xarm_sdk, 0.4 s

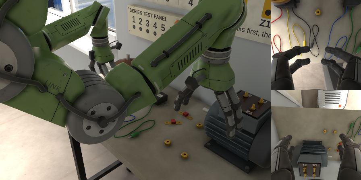R 376 -264 207, 0 0 -100, 0 100 0, 126, tips 18 -74 147, 18 74 147, -18 74 147, -18 -74 147. L 419 201 112, 0 0 -100, -10 -99 0, 36, tips 18 29 131, 18 -22 131, -18 -22 131, -18 22 131. Base. Camera -78 -494 577, 59 62 -52, 71 -70 -3
right.set_servo_cartesian([375.5, -263.5, 207.1, 180.0, -0.1, 180.0])
right.set_gripper_position(850)
right.move_thumb(18.4, -73.8, 146.7)
right.move_index(18.4, 73.7, 146.7)
right.move_middle(-18.4, 73.7, 146.7)
right.move_ring(-18.4, -73.7, 146.7)
left.set_servo_cartesian([418.9, 200.8, 112.1, -180.0, -0.2, -5.7])
left.set_gripper_position(240)
left.move_thumb(18.4, 29.5, 131.4)
left.move_index(18.4, -22.1, 130.7)
left.move_middle(-18.4, -22.1, 130.7)
left.move_ring(-18.4, 22.1, 130.7)
base.move(0.0, 0.0, 0.0)

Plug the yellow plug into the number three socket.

right.set_servo_cartesian([375.6, -263.6, 207.0, 180.0, -0.1, 180.0])
left.set_servo_cartesian([432.6, 226.5, 85.1, -179.8, -0.8, -7.6])
left.set_gripper_position(160)
left.move_thumb(18.4, 20.7, 130.6)
left.move_index(18.4, -19.3, 130.7)
left.move_middle(-18.4, -19.3, 130.7)
left.move_ring(-18.4, 19.3, 130.7)
base.move(0.1, -0.1, 0.0)
